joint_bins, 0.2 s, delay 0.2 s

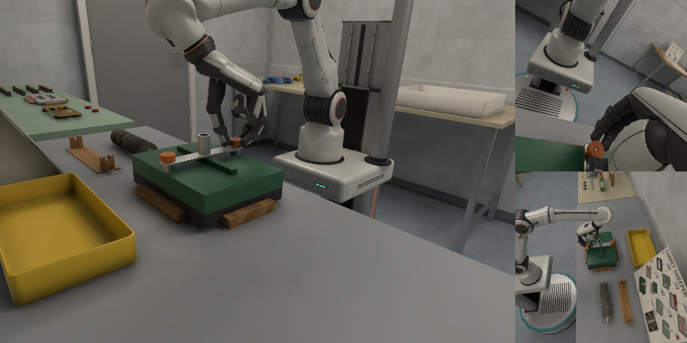R joints -6 26 78 -37 141 155, 523 97 935, 0 0 -100, -92 38 0, 21, tips 21 45 176, 33 89 178, 9 85 178, -15 61 80, -31 59 72. Torso joints 362. Camera 1016 686 1145, -65 -67 -35, -73 68 4

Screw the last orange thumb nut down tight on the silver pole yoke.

114 131 123 79 152 58 57 128 125 128 128 132 128 128 133 128 127 128 129 128 128 128 128
